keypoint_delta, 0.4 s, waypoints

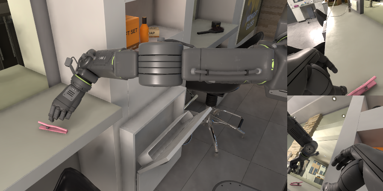R 99 425 858, -80 34 -49, -43 -90 8, 36, tips 13 15 104, 18 64 105, 3 64 105, -10 64 102, -23 66 91. L -267 449 627, -44 89 14, 35 2 94, 19, tips 13 -17 105, 12 -61 105, 5 -36 62, -8 -33 55, -18 -32 50. Camera 1337, 0 51 86, 100 0 0

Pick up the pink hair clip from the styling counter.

R497550486493466476510450476t500500500i500501500r500500500 L465527530489497492498499498t500500500i500500500m500500500r500500499l500500499
